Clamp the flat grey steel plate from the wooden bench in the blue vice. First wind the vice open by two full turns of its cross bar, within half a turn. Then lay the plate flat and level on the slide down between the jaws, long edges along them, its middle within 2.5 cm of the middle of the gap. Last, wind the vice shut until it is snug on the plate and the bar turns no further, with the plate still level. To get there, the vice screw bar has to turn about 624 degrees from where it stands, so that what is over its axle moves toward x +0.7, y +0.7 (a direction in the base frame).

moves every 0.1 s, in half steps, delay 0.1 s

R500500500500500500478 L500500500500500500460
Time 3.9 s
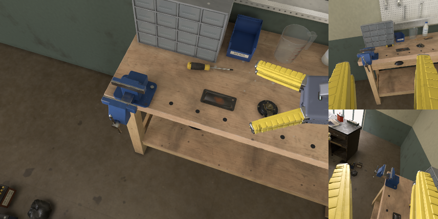C562 R549627327407529524517476595110e660662351 L457677260535507593594503465110e464744164

R502506505503504493500 L500506511500500500460
R504516515510508482500 L498516525498500499460
R508526527515512471500 L497528542497500501460
R512538538519518462500 L496536555497500501460
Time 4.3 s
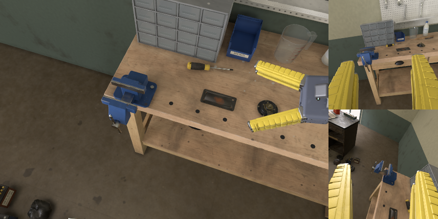C562 R550630330412537530518468593099e661656351 L456680265535508593593503465087e464744166

R516548548521522457500 L497542562496498500460
R521556557524522456500 L496544564496498500460
R526566570523520458500 L496542566496498500460
R530578583519520462500 L496542566496498500460e502512540
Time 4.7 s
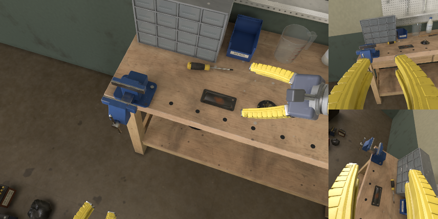C562 R553641341432554549519448583089e663643350 L456689278535510593594502465032e463746171

R531586590513516471500 L496544566497498501468
R533588590505510483500 L496544566497498501500
R534590589496504494500 L496542564496500500500
R532594588488502503500 L496542564496500500500
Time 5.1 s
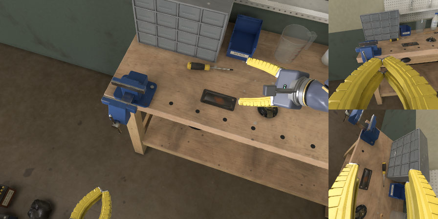C562 R559659360444561557517442579089e671651347 L455698292534512593594502465000e464748180

R529596584481500509500 L496542566
R527600579475500513500 L497542566497498501500e509510545
R525604574470500513500 L496542564496498500500e508510547
R521610568468502514500 L496542564496498500500
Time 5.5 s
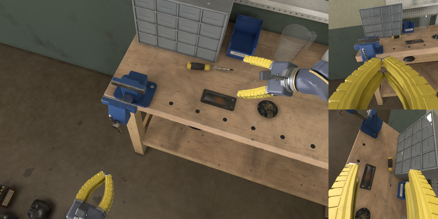C562 R565679376440566546520457588089e682667341 L454706305534514593594501465000e465750189

R517614562467504512500 L496542564
R511618555466506509500 L496542566497498501500
R506620546465508505500 L496544564496498500500
R501624538467510501500 L495542563495498502500
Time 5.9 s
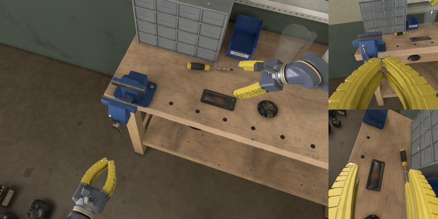C562 R567703388437572531525481595089e682679338 L453715319533516593594500466000e465751198

R499620528473510497500 L496540559e508502547
R498608521477510497500 L496536555497498501500e511504544
R495586515484508497500 L498528545e508502536
R496566509488506497500 L496520533497498501500e502498525
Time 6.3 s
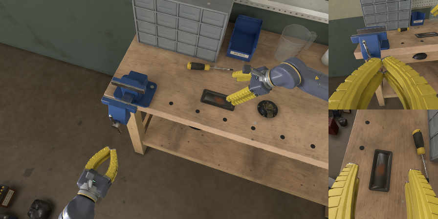C562 R567725393440577522531497595089e677687338 L452722330533518593594500467000e467751207

R498542506493504497500 L500514520
R499518502 L500506509
hold
hold
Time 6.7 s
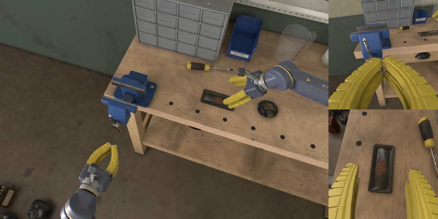C562 R566731393442579520533500594089e675690338 L452724333532519593594500467000e467751209

hold
hold
R492508503495500487500 L503506512505502498500
R487518505491500474500 L508512527511504494500
R477526508486500461500 L512518547517504492500
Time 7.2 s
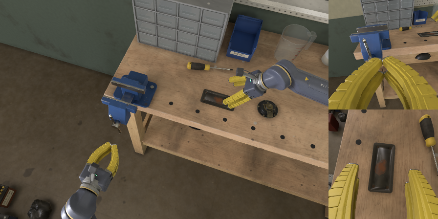C562 R565733394449584518533500594089e671688341 L452725335534515593594500466000e469752211

R478534506483502453500 L519518556518504493500
R475540507480502450500 L521518563518504493500
R477544508481500448500 L521516563516504494500e537502560
R482542505484500456500 L520512559513504495500
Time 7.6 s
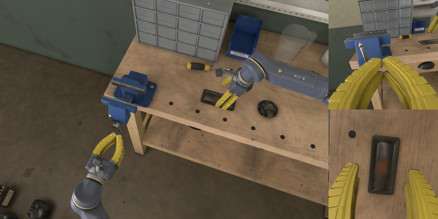C562 R560741395479598506533501594089e649680351 L456729348537502593593500463000e476753222

R487540505489500465500 L518508554511502496500
R493536501492500477500 L516504544
R495526502496500485500 L513502536503500499500
R500520500498500490500 L509502526503500499500
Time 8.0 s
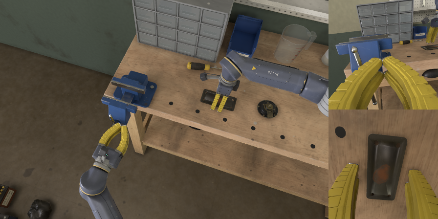C562 R559748396498600500534501594089e634678354 L459730357539496592592500461000e479752230

R500514500 L507500518
R500508500
L501500503
R500504500
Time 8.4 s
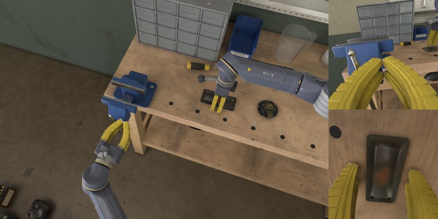C562 R558749396500600500534500594089e633678354 L460730360539495592592500461000e480751233

hold
R500504500500500500490
R500502500500500500490 L492492503
R500502500500500500490 L484484506503498499500
L471478511503494497500
R499502497500500500485 L463478515503492497500
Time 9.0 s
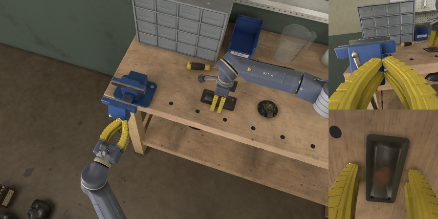C562 R558749396500600500534500594080e633678354 L458728361538494592593500462000e479750234

R497502492 L448484519503490499500
R495502482 L434492522501488503500e484482528
R489502469500502500500 L422504523500488504500
R485504459500504500500 L422518523498488506500
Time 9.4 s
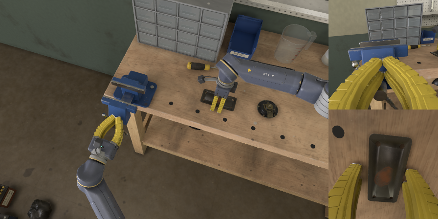C562 R558749394500600500534500594077e634678354 L449726364532493595595499468000e476747239

R482504451498508499500 L445544516494490504500
R482504451498510499500 L458556512491492505500
R479504452497512501500 L475566507489494504500
R479504454499516502500 L488572502489496506500
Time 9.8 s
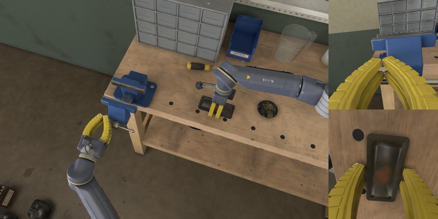C562 R555749385500600500539499592070e634679353 L439733367527497596596499473000e473745241

R479504454500522500500 L504582495487500505500
R479504454498528499500 L520578489489504504500e513512486
R475504457497538501500 L540562483492506503500e521516483
R475504461499546502500 L552546481494508504500e523520477
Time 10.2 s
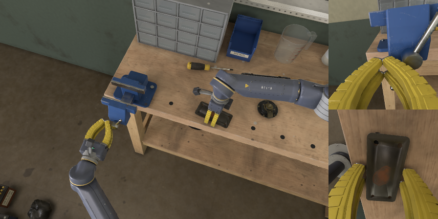C562 R551749375501600500554499584070e633682353 L440747366527505596596500473000e474747238

R478504466499550502500 L562532477495510502500e523520473
R481504474500550500500 L567514477497512501500
R484504482498550499500 L577502474500514500500
R488504486497550501500 L578482477504512500500
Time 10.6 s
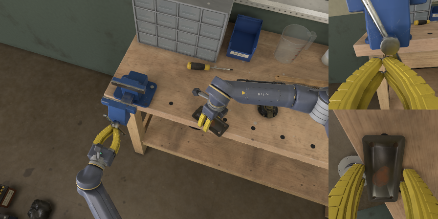C562 R546749370501600501579499561071e630686352 L451752362533508594594499467000e478751233

R491504492499552502500 L563460481507510499500
R494504493499552502500 L548446484510508498500
R495504496500544500500e498504499 L531434489510506498500
R500504500500532500511e500498500 L515430496511504496500
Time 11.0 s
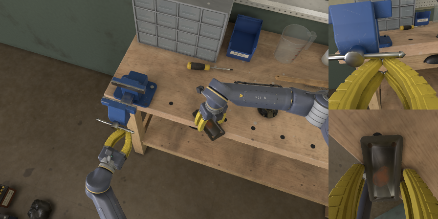C562 R545749368500600500595500530071e629688351 L462745358539504592592499461000e481753229

R502496501500518500500 L502418501514502497500
R502488501 L485420509514498497500e499492523
R501476503 L465436515512494498500e493488527
R500468500501498503500 L453448517509492500500e487486529
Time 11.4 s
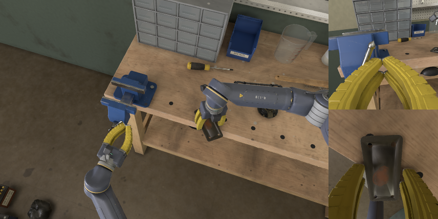C562 R545747368500600500598500519072e629687352 L461732359539496592592499461000e481752232

R504472495506492511500 L441464520504490500500
R509480489511482524500 L436482522503490499500
R517484481516474538500 L427496523501488503500
R518480479520470546500 L424512524500488504500
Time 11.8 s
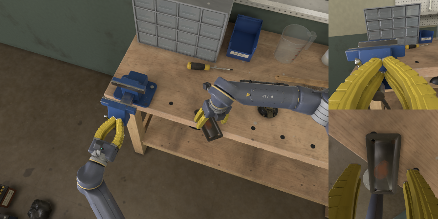C562 R546742366489599505596510528083e641689350 L451726362533492594594499467000e477748237

R519476476522468551500 L436536518496488505500
R521472476520470554460 L448550515492490503500
R522472475518472558460 L466562509489494504500
R523470477516474559460 L481572505488496503500e499498502
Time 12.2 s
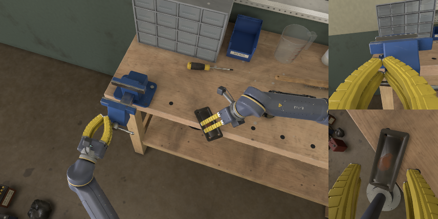C562 R550737361453587512579536550082e665699339 L439732366527496596596499473000e473745240

R525470478516478559460 L496578500487498505500
R523468477515480561500 L509586493487500505500
R524466475512486564500 L529574484489504506500
R527464479507490564500 L544558480491508505500
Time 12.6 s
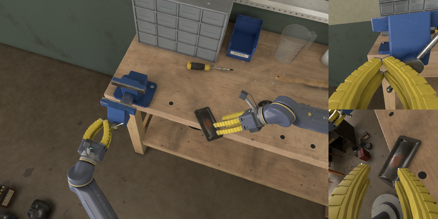C562 R555730356420559510550557566041e686706322 L439745366527503596596499473000e474747238

R523466486504496561500 L557544479494510504500
R522470490502502555500 L563526479497510503500
R521472492498510556500 L569510477497512501500e527520473
R520472494494516559500 L577502472500514500500
